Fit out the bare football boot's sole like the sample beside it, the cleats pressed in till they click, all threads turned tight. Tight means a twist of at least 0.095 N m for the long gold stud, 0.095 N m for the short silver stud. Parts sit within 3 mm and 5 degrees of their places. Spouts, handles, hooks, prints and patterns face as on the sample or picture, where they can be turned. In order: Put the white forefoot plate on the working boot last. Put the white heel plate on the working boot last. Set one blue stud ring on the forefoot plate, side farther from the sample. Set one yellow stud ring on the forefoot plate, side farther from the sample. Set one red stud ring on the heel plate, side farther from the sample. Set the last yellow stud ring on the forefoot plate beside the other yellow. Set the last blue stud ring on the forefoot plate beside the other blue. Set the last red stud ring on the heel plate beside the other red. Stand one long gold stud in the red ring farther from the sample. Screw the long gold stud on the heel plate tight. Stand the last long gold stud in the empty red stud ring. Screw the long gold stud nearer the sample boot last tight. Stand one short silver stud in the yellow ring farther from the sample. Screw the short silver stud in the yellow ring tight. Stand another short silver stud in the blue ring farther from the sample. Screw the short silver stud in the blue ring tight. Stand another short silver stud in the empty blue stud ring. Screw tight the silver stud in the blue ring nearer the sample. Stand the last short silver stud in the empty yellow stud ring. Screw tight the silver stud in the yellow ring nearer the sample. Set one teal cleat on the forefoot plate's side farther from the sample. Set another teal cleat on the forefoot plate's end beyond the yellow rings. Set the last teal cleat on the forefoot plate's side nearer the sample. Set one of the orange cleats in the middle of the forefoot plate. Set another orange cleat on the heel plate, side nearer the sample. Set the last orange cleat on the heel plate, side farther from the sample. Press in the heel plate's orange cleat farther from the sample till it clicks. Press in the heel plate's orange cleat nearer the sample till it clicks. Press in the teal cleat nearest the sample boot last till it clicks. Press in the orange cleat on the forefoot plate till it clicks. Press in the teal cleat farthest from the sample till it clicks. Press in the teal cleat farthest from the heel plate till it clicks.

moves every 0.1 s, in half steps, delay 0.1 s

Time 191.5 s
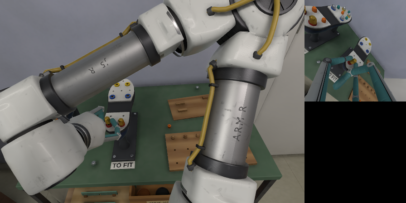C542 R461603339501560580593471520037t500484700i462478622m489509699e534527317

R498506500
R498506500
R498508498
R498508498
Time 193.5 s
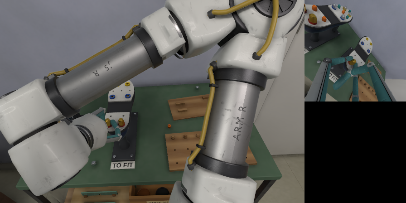C542 R461605340500560580594472521036t500484700i462478622m489508699e534528318

R496488498
R498486498
hold
hold
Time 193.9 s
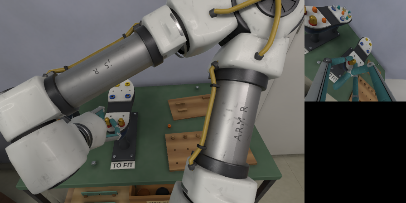C542 R461603340500560580594472521036t500484700i462478622m489508699e535528317

hold
hold
R496500496512500498500
R496502496522502497500
R494502494528502497500e434468492
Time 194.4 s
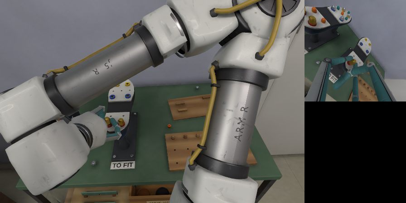C542 R461603340500558581594471520036t500484700i462478622m489508699e535527317

R490502494526500497500e433448464
R490500496522500497500e431408404
R494498498516502497500e444406388
hold
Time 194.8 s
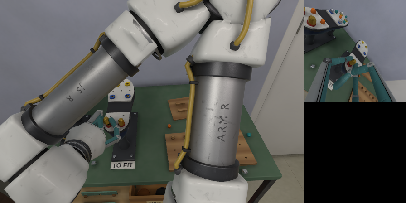C542 R460603340501546589593467516036t500484700i462478622m489507699e523519312

hold
hold
hold
hold
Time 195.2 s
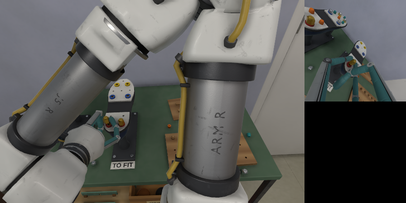C542 R460603340503544590593466514036t500484700i462478622m489507699e518511301

hold
hold
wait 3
R498502498
R498504498e498500500
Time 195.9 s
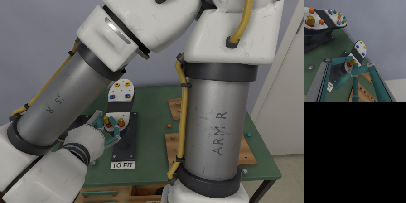C542 R460602340503544590593466514036t500484700i462478622m489507699e518511301

hold
hold
hold
hold
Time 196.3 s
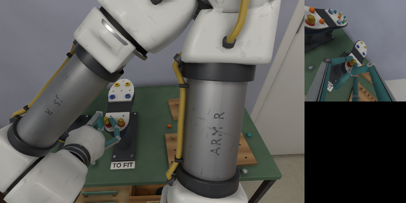C542 R460603340503544590593466514036t500484700i462478622m489507699e517510301

hold
R496498498502500500500
hold
hold
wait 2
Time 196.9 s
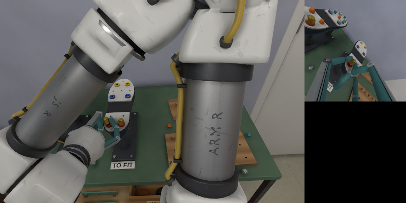C542 R460603340503543590593466513036t500484700i462478622m489507699e516510301

hold
R498500498
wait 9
R500496498e514508510
Re515514519
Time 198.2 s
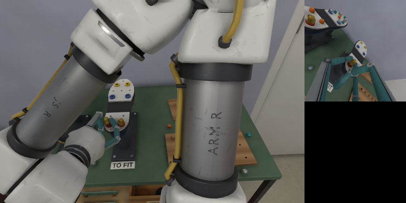C542 R460603340503543590593466513036t500484700i462478622m489507699e516510301

hold
R498496500
R498496498500502500500
hold
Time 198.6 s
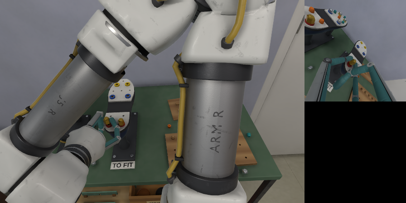C542 R460603340503543590593466514036t500484700i462478622m489507699e517512302

R498498498
hold
Re509512520
Re512530546
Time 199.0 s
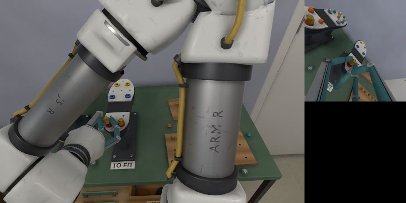C542 R460603340503543590593466513036t500484700i462478622m489507699e517512303

Re514548569
Re513560581
Re509562578
Re508556566
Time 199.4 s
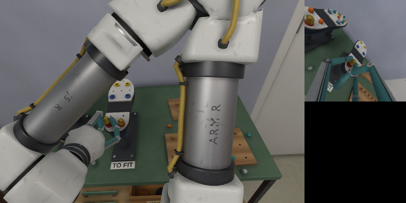C542 R460603340503544590593466513036t500484700i462478622m489507699e519517311

Re506546552
R498500498502500498500
R500500500506502494500e482488491
R502500500508504492500e473466469
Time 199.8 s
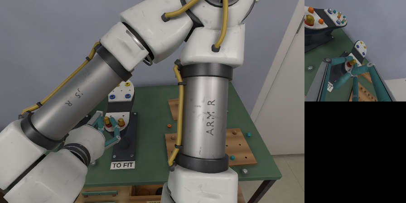C542 R460603340503544590593466513036t500484700i462478622m489507699e519525319

hold
R500498498
R500500500
hold
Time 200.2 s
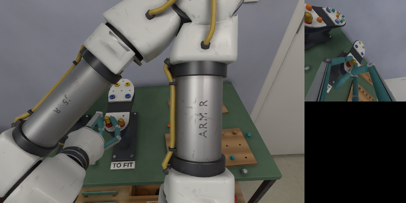C542 R461603341506540591592463510036t500484700i462478622m489507699e514520315

hold
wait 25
R498496498
hold
hold
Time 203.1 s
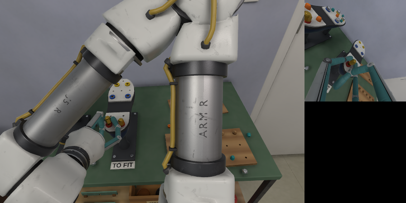C542 R461603341506540591592463510036t500484700i462478622m489507699e514520315

hold
R496496496498506500500
R496496496498512500500
R494494496496520502500
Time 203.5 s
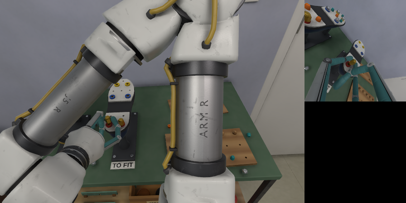C542 R461603341507541591592463509036t500484700i462478622m489507699e514520315

R492496498496528502500
R492494498496532502500
R492496498498534500500
R490496496500536500500e446498500
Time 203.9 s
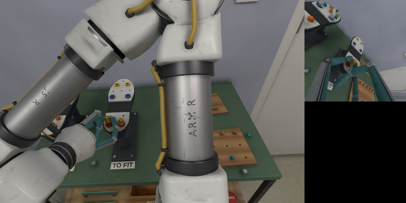C542 R461603340520543588593464496036t500484700i462478622m489507699e509520316

R492498496500536500500
R490500498502536500500
R492500498504536498500e440496488
R492502500508534498500e435488474
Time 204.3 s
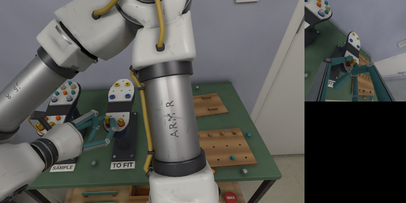C542 R462603340537543582591464478036t500484700i462478622m489507699e499520316

R492502500508532498500e437488472
R494502500508528498500
R496502500506522498500
hold
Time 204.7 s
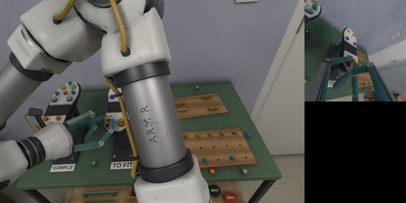C542 R462603340552539576585464461036t500484700i462478622m489507699e489519312

hold
R498498498502502500500
hold
hold
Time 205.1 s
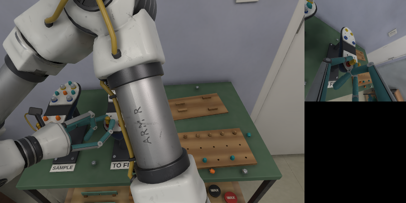C542 R462603340555538574583464457036t500484700i462478622m489507699e486519312

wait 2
R496500496498500500500
R494500496498500502500
R494502496
R496502498
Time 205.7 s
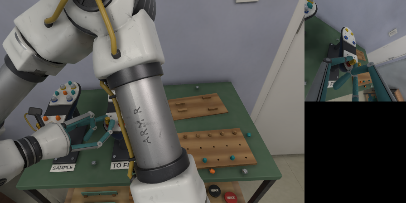C542 R461603340555539574583464457036t500484700i462478622m489507699e486519312

R498504498
R498506498
R498508498
hold
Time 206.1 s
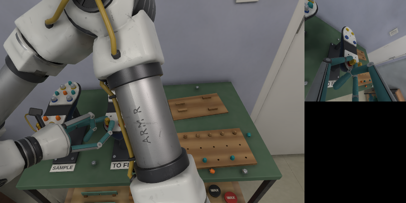C542 R461604340555539574583465457036t500485700i462478622m489508699e486520312

hold
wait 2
R498496498
R498494498
hold
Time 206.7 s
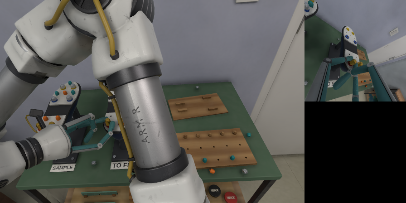C542 R461605340555539574583465457036t500485700i462478622m489508699e485520312

hold
hold
Rt500497500m496502500
Rt500498499m497502499
Rt500498499m497502499
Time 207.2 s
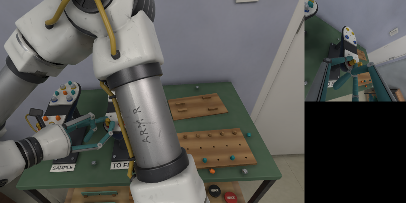C542 R461605340555539574583465457037t500484700i462478622m487508699e485520312

Rt500496500m497501500
hold
Rt500498500
hold
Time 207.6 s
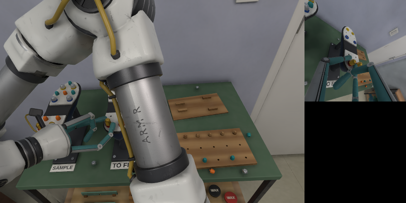C542 R461604340555539574583465457043t500479700i462478622m483510699e485520312

Rt500501500
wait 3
R498490498
R498480498
R498468498
R498464498
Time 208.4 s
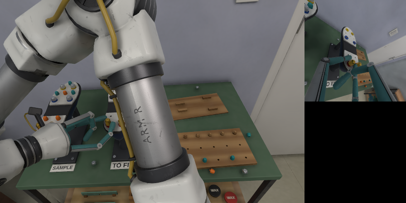C542 R461603340555539574583465457043t500480700i462478622m483510699e486520312

R498472498
hold
R498492498
hold
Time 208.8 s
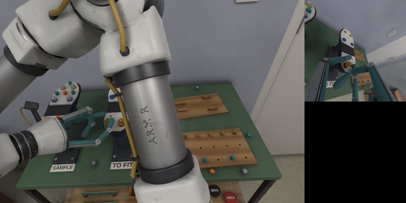C542 R461599340555539574583465457043t500480700i462478622m483510699e489518311

hold
hold
R498492498492498502500t500502499i531518563m501499500
R498488498484496503500t500507498i551530577m506496498
R500486500474494505500t500501500i549529557m501500500
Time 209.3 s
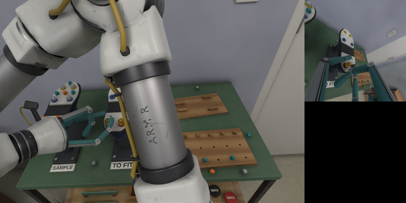C542 R461599340554540574583465458040t500481699i465480642m483510699e489518311

R500488502466492507500t500499501i527516517m500500501
R500492504458490509500
R500494504456488510500
R502496504454486510500
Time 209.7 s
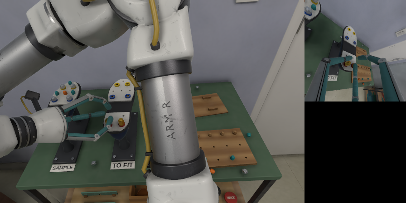C542 R461598340550554568586461467022t500482700i515509699m485509699e500519314

R502496504454484512500e593534531
R502496504454482512500
R502498504455482514500
R502498504455482514500
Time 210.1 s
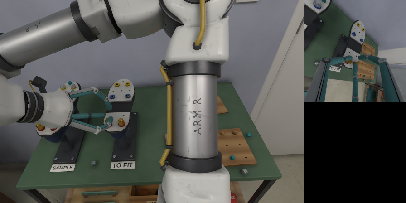C542 R461599340541573555591461485023t500482700i515509699m485509699e515523319

R502500504457482515500
R504500504457480517500
R504500506459478519500
R504500506459478519500
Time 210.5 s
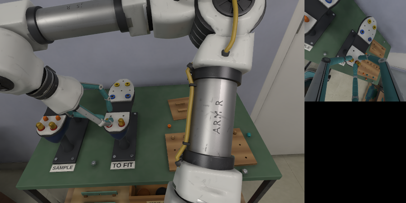C542 R461600340529587539594467503023t500482700i515509699m485509699e527531324

R504500506459478521500
R502502504459478521500
R504502506461478521500
R504504506463478521500e551562516
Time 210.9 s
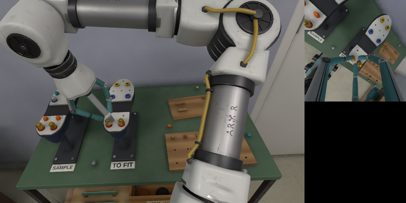C542 R461601340515597521596481521023t500482700i515509699m485509699e538541328

R504504504467480521500
R500512502475484517500
R500518500486490512500
R498518498
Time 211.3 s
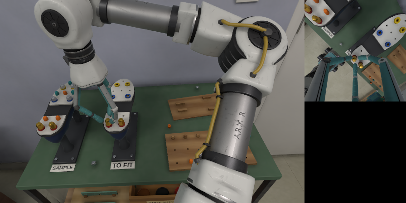C542 R461603339502600503594497534023t500482700i515509699m485509699e545550330

R498510498
hold
hold
hold
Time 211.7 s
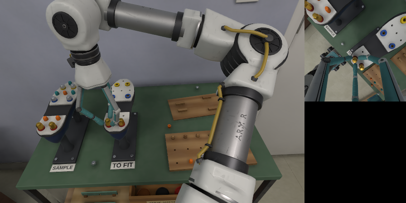C542 R461605339500600500593500536023t500482700i515509699m485509699e547553331

R496498498500502500500t500505500i496498500m504498500
R496498500500506500500
R496498500500508500500t500505500i496498500m504497500
R496498500500514500500t500501500i496498500m504497500
R498498498500538500500m500499500
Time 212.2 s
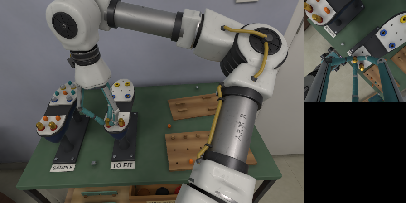C542 R461605339500600500594500534015t500486700i512507699m488507700e546553331

R498498498500566500500i496497500m500500499
R498498498500596500500t500507498i495497498m508495497e509474480
R498498498500616500500t500514494i486491493m519489492
R496498498500628500500t500517494i481489491m522487491
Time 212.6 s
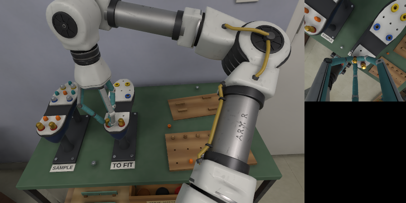C542 R461605340500600500600500506013t500487700i509506700m488507700e547551329

R498498498500634500500
R498498498500634500500t500515495e505466474
R498498498500634500500t500514495i481489491m520486491
R496498498500634500500t500516494i478487490m523484489e501458468
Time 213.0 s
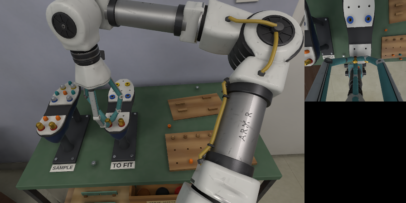C542 R461605339500600500579500439010t500489699i509506699m489507699e547545325

R496498498500636500500t500514495i481489491m520486491
R496498500500636500500t500515494i479488490m521485490
R496498500500634500500t500517494i476487489m524484489
R496498500500634500500t500519493i473486487m526482487e501482484
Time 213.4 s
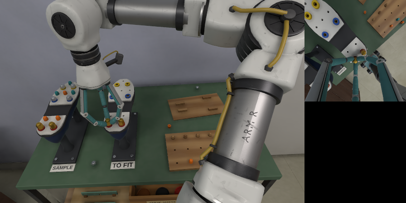C542 R461605339500600500517500402010t500489699i509506699m490507699e547538320

R496498500500634500500t500520492i472485486m527481486
R496498500500636500500e502498496
R496498500500634500500e502500498
R496498500500626500500e504512508
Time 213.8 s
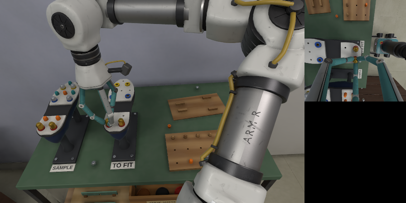C542 R461605339500600500447499415010t500489699i509506699m490507699e547534317

R496498502500612500500
R496498502502580500500
hold
hold
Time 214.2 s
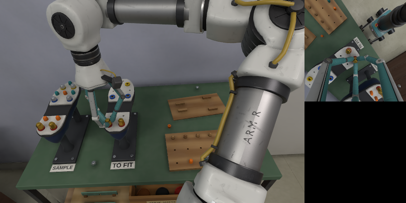C542 R461605339500600500407499463010t500489699i510505699m491507699e547534317

Ri471487486m525481487
hold
hold
R498498498500500500500
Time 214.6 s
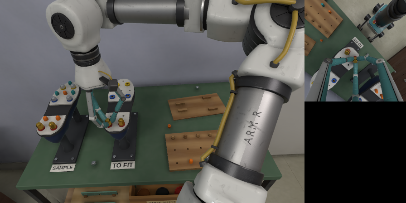C542 R461605339500600500404500471010t500489699i510505699m490507699e547534317

hold
hold
hold
R498498498500500500500
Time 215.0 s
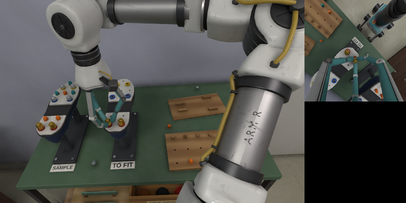C542 R461605339499600500404499472010t500489699i509506699m490507699e547534317

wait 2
Ri471486485
Rt500514495i479490490m519487491
R496498502500496498500t500504499i494497498m506496498
R496498504500492498500t500499500i501500500m499500500
R496498504500490498500t500499500i501501500m499501500
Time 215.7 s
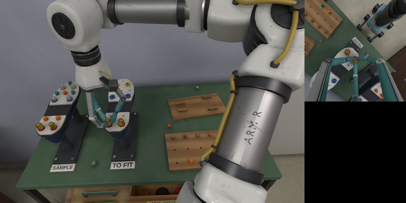C542 R461605339499600500404499472011t500488699i509506699m489507699e547534317

R496498502502482500500t500499500i501501500m498501500
R498498500502454500500t500498500i500501500m498501500
R498498498500422500500t500495500i503502500m496502500
R498498498500388500500i503502500
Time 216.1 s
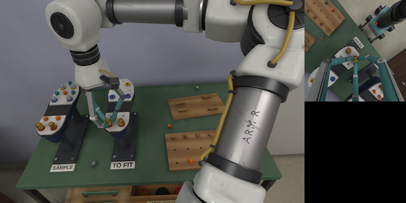C542 R461605340500600500408500462017t500486699i513507700m488508700e547535318

R498498500500368500500e505544532
R498498498500356500500m499500500
R498498498500352500500
R498498496500350500500e503548532
